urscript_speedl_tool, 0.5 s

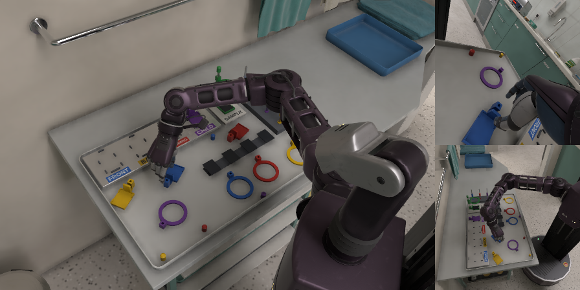R -77 867 644, 0 100 0, -36 0 -93, 27, tips 12 12 104, 13 67 105, 5 37 62, -9 34 55, -18 32 49. Base. Camera 1684, 5 76 65, 100 -7 0

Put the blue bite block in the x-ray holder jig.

speedl(in_tool([0.001, 0.000, 0.046, 0.00, 0.00, 0.01]), a=5)
rq_move(169)
set_thumb([0.000, 0.000, 0.000])
set_index([0.000, 0.000, 0.000])
set_middle([0.000, 0.000, 0.000])
set_ring([0.000, 0.000, 0.000])
set_little([0.000, 0.000, 0.000])
set_base([0.000, 0.000, 0.000])
